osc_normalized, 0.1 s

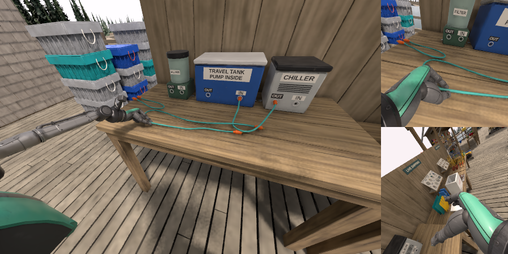R 329 -397 529, 92 -1 -39, -5 -100 -7, 96, tips 15 -12 123, 21 106 124, 4 106 125, -13 107 122, -28 104 102. L 599 452 29, 29 -61 -74, -90 -43 0, 0, tips 15 -34 125, 17 -54 126, 6 -45 63, -10 -43 56, -22 -42 51. Base. Head 20 30. Camera 156 31 424, 72 30 -62, 34 -94 -6

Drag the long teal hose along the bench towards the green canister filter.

[0.000, 0.000, 0.000, 0.000, 0.000, 0.000, -1.00, 0.000, 0.000, 0.000, 0.000, 0.000, 0.000, 0.000, 0.000, 0.000, 0.000, 0.000, 0.000, 0.000, 0.000, 0.000, 0.001, 0.098, -0.005, -0.002, 0.000, -0.009, 1.00, 0.000, 0.000, 0.000, 0.000, 0.000, 0.000, 0.000, 0.000, 0.000, 0.000, 0.000, 0.000, 0.000, 0.000, 0.000, 0.000, 0.000, 0.000, 0.000, 0.000]
